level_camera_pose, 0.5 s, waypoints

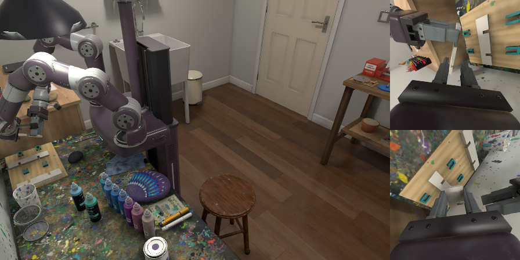R -743 703 1024, -4 74 -67, 15 -66 -74, 39. L -776 652 954, -36 66 66, -5 69 -72, 30. Base. Camera 829, 0 56 83, 100 0 0
R314676506496574433515434426039 L306663488464566566495569428030 B500500500

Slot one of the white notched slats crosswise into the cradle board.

R315675505495569428511429431031
